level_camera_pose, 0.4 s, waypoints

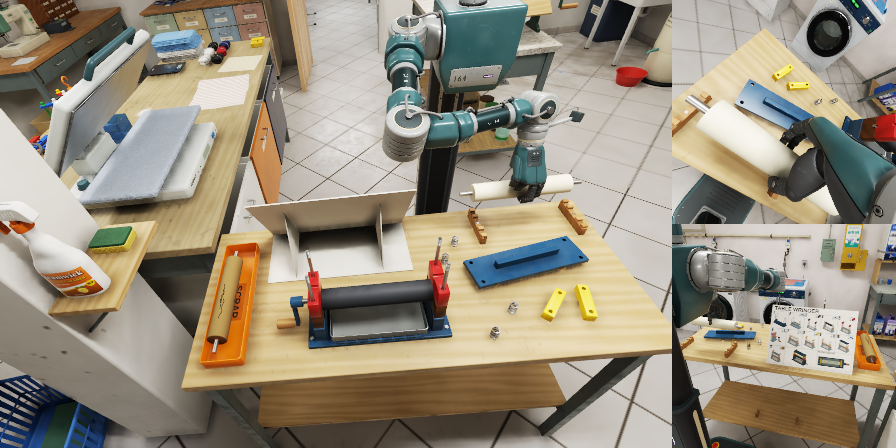R 443 642 731, -1 93 36, 5 36 -93, 44, tips 15 17 124, 23 76 125, 6 76 126, -10 42 57, -22 41 51. Base. Camera 1630, -7 71 70, 100 10 0
R611660433499593536505536407044t500500500i500500500m500500500r500500500l500500500 B500500500

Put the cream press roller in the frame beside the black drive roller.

R592643415499596528505528404028t503535489i499480495m500482494r499501499
